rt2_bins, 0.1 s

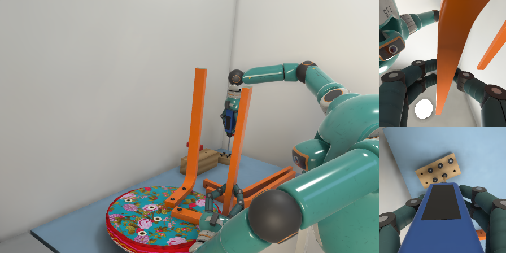R 402 -574 180, 1 -3 -100, -77 64 -3, 36, tips 0 -25 145, 12 28 146, -12 28 147. L 366 119 210, -24 -84 49, 96 -26 3, 13, tips 0 17 145, 12 -12 146, -12 -13 146. Base. Camera 364 1021 663, 13 -95 -30, -98 -16 7

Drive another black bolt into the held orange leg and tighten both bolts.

0 128 128 126 128 128 128 214 128 128 128 128 128 128 128 128 128 128 128 128 128 128 128 255 128 128 128 128 128 128 128 128 128 128 128 128
